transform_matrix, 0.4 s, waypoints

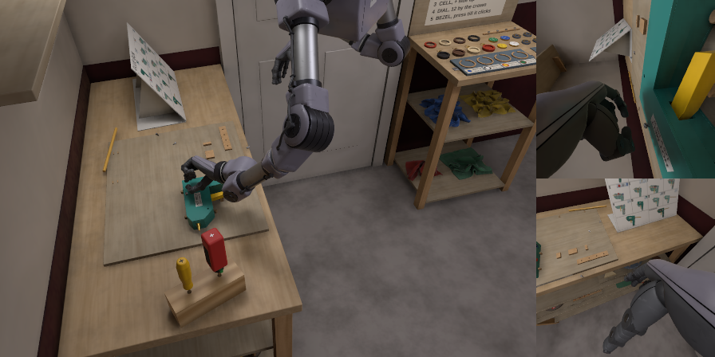R 222 -62 1049, -37 44 -82, 92 6 -39, 96, tips 15 -12 123, 26 105 124, 5 106 125, -16 106 122, -40 102 103. L 292 491 949, 60 61 -51, -77 61 -18, 7, tips 15 -31 108, 22 -62 109, 5 -44 74, -11 -40 66, -27 -37 59. Base. Camera -431 1170 1846, 39 -62 -68, -87 -50 -4
right matrix: 0.121 0.921 -0.371 0.222 0.898 0.058 0.437 -0.062 0.424 -0.385 -0.820 1.049; gripper: 0.096; thumb: 0.015 -0.012 0.123; index: 0.026 0.105 0.124; middle: 0.005 0.106 0.125; ring: -0.016 0.106 0.122; little: -0.040 0.102 0.103
left matrix: -0.201 -0.774 0.601 0.292 -0.505 0.607 0.614 0.491 -0.840 -0.180 -0.513 0.949; gripper: 0.007; thumb: 0.015 -0.031 0.108; index: 0.022 -0.062 0.109; middle: 0.005 -0.044 0.074; ring: -0.011 -0.040 0.066; little: -0.027 -0.037 0.059
base: 0.000 0.000 0.000

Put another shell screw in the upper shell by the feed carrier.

right matrix: 0.120 0.921 -0.371 0.222 0.899 0.058 0.435 -0.064 0.422 -0.385 -0.821 1.049
left matrix: 0.074 -0.947 0.312 0.323 -0.544 0.224 0.808 0.541 -0.836 -0.229 -0.499 0.956; gripper: 0.008; thumb: 0.015 -0.030 0.108; index: 0.022 -0.063 0.109
